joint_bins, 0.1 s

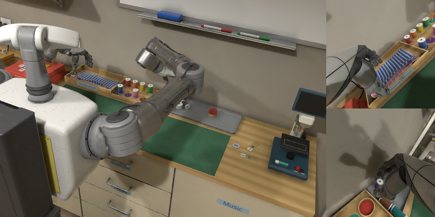R joints 88 31 -77 68 -138 97 -56, 795 -126 108, 39 -5 -92, 37 -90 21, 38, tips 14 24 134, 25 78 136, 7 78 136, -11 78 132. L joints 101 83 -121 117 43 -26 74, 672 339 119, 13 -3 -99, -96 23 -14, 77, tips 11 -4 134, 25 -97 135, 6 -98 135, -12 -98 131. Torso joints 611. Base. Camera -465 -562 851, 77 30 -56, 40 -91 7

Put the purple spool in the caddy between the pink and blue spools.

127 127 127 121 128 129 131 93 128 128 128 128 128 128 128 128 128 128 128 128 129 128 128 128 129 128 128 189 128 128 128 128 128 128 128 128 128 128 128 128 127 128 128 128
